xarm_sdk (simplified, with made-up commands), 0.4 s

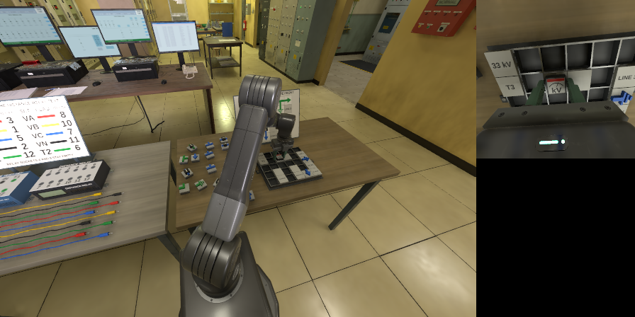R 497 -437 841, 0 -1 -100, -3 -100 1, 45. Base. Head -16 43. Camera -89 -25 1469, 70 -20 -69, -28 -96 0
arm.set_servo_cartesian([497.2, -437.3, 840.8, 179.6, -0.1, -1.5])
arm.set_gripper_position(346)
base.move(0.0, 0.0, 0.0)
head.move(-16.2, 43.4)

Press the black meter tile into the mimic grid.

arm.set_servo_cartesian([497.3, -434.0, 866.1, 179.8, -0.1, -1.5])
base.move(0.2, 0.0, 0.0)
